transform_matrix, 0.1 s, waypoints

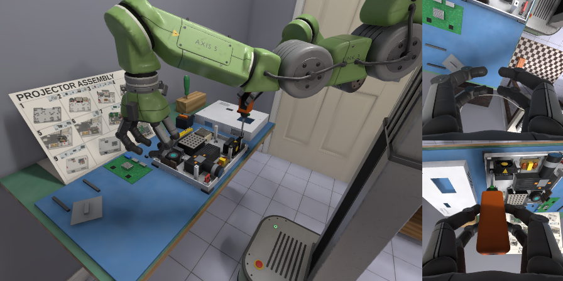R 366 55 241, 50 0 -87, 0 100 0, 35, tips 19 -25 145, 18 26 145, -18 26 145, -18 -25 146. L 412 476 218, 0 0 -100, -96 -27 0, 16, tips 18 16 131, 18 -16 131, -18 -16 130, -18 16 130. Base. Camera 96 743 506, 43 -73 -53, -84 -54 6
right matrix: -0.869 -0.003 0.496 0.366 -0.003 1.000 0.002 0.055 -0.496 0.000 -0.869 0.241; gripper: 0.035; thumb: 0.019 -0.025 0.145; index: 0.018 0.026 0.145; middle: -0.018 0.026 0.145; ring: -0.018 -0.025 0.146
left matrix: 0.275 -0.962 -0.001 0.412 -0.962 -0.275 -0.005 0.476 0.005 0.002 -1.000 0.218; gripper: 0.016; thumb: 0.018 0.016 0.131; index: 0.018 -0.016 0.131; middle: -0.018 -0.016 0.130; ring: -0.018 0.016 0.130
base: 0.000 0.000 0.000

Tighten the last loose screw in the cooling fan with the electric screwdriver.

right matrix: -0.870 -0.017 0.492 0.366 -0.016 1.000 0.006 0.055 -0.492 -0.003 -0.870 0.237; gripper: 0.020; thumb: 0.019 0.004 0.133; index: 0.019 -0.015 0.125; middle: -0.017 -0.015 0.125; ring: -0.017 0.016 0.124
left matrix: 0.261 -0.965 0.001 0.412 -0.965 -0.261 -0.004 0.476 0.004 0.000 -1.000 0.218; thumb: 0.018 0.016 0.130
base: 0.000 0.001 0.001
